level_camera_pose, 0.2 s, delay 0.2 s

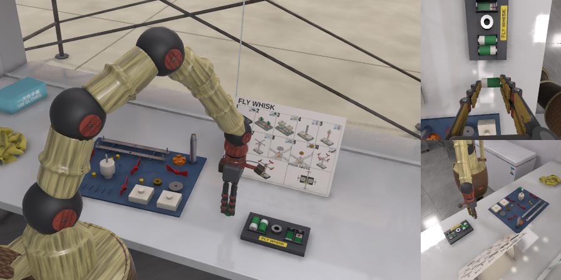R 110 998 1130, -1 100 0, -30 0 -95, 48. Base. Camera 1094, 2 55 83, 100 -4 0
R527749533499600500470500405048 B500500500

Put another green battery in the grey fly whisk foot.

R552750525501600500468501405040
